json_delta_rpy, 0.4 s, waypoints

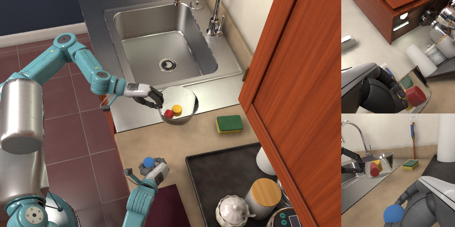R 551 -131 53, -11 75 -65, 99 14 0, 22, tips 15 20 124, 16 71 125, 7 44 71. L 638 64 100, 62 -34 -71, -66 26 -70, 0, tips 15 -39 124, 21 -57 125, 5 -53 125. Camera 352 -705 1266, 23 51 -83, 95 -31 7

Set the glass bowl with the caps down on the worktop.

{"right": {"position": {"x": 31.0, "y": 31.5, "z": 82.0}, "rotation": {"roll": 2.3, "pitch": 0.3, "yaw": 1.4}, "grip": 0.07, "thumb": {"thumb_x": 0.7, "thumb_y": 13.5, "thumb_z": -2.7}, "index": {"index_x": 1.6, "index_y": -14.0, "index_z": -3.0}, "middle": {"middle_x": 0.0, "middle_y": 0.1, "middle_z": -4.0}}, "left": {"position": {"x": -0.5, "y": 0.1, "z": 1.6}, "rotation": {"roll": -0.2, "pitch": -0.5, "yaw": 0.0}, "thumb": {"thumb_x": 1.1, "thumb_y": -16.3, "thumb_z": -6.1}, "index": {"index_x": 0.1, "index_y": 6.6, "index_z": -2.5}, "middle": {"middle_x": -0.3, "middle_y": 7.8, "middle_z": -4.5}}}
